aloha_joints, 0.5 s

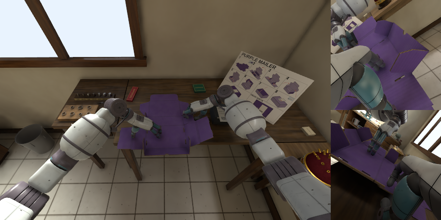R joints 43 27 -27 70 89 -82 -83, 686 -158 17, -1 30 -95, -4 95 30, 19, tips 24 30 133, 25 86 135, 8 54 93. L joints 33 33 -33 100 70 -77 -55, 561 109 22, 1 -1 -100, -3 100 -1, 119, tips 21 13 152, 30 -130 153, 6 -131 155. Torso joints 551. Base. Head 0 49. Camera 128 1 728, 66 0 -75, 0 -100 0
[0.572, 0.574, -0.581, 1.752, 1.217, -1.349, -0.965, 1.00, 0.021, 0.013, 0.152, 0.030, -0.130, 0.153, 0.006, -0.131, 0.155, 0.755, 0.466, -0.472, 1.213, 1.559, -1.429, -1.445, 0.16, 0.024, 0.030, 0.133, 0.025, 0.086, 0.135, 0.008, 0.054, 0.093, 0.551, 0.000, 0.000, 0.000, -0.001, 0.849]

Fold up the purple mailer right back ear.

[0.585, 0.567, -0.604, 1.742, 1.185, -1.365, -0.946, 1.00, 0.022, 0.013, 0.152, 0.030, -0.130, 0.153, 0.005, -0.136, 0.155, 0.765, 0.447, -0.492, 1.286, 1.523, -1.415, -1.354, 0.16, 0.024, 0.031, 0.133, 0.025, 0.086, 0.135, 0.008, 0.054, 0.093, 0.551, 0.000, 0.000, 0.000, -0.001, 0.849]
